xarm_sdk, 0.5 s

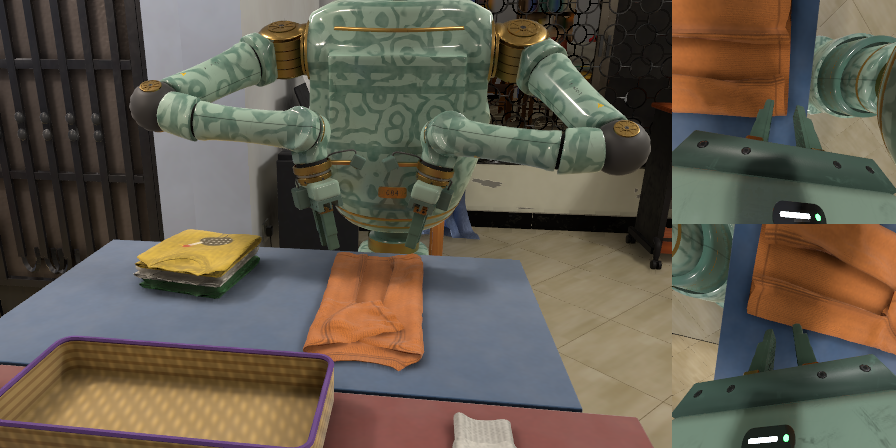R 333 -108 59, -1 21 -98, 86 50 10, 25. L 274 48 49, -2 -24 -97, -98 17 -3, 29. Base. Camera 1334 49 437, -94 -13 -32, -14 99 0
right.set_servo_cartesian([332.8, -107.5, 58.9, 174.3, -10.6, 121.2])
right.set_gripper_position(195)
left.set_servo_cartesian([274.2, 48.2, 49.2, -178.5, -13.8, -100.3])
left.set_gripper_position(221)
base.move(0.0, 0.0, 0.0)

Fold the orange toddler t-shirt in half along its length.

right.set_servo_cartesian([301.2, -101.3, 56.9, 176.7, -15.2, 103.0])
right.set_gripper_position(218)
left.set_servo_cartesian([271.5, 54.4, 47.8, -180.4, -15.5, -91.5])
